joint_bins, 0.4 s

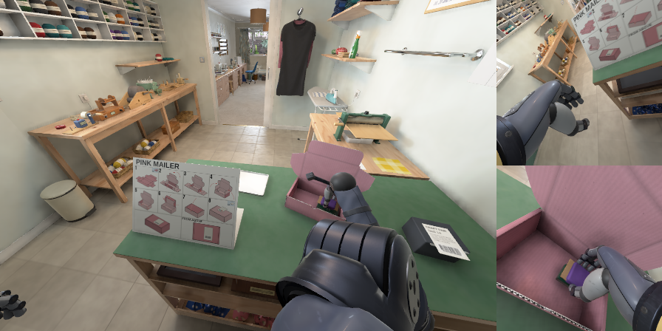R joints -32 25 64 117 20 -86 37, 184 -661 59, 0 0 -100, 21 -98 0, 47, tips 16 22 124, 21 85 125, 4 84 125, -12 83 122, -27 83 109. L joints 44 60 -41 125 61 -66 21, 496 190 181, 11 -8 -99, -82 56 -14, 33, tips 15 -23 125, 21 -71 125, 4 -71 125, -13 -71 121, -27 -74 109. Torso joints 736. Base. Head -48 36. Camera 109 -65 613, 54 -60 -59, -74 -67 0

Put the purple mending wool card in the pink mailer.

129 124 124 124 124 136 128 88 128 128 128 128 128 128 128 128 128 128 128 128 128 128 128 128 128 128 128 128 128 128 89 128 128 128 128 128 128 128 128 128 128 128 128 128 128 128 128 128 128 128 128 128
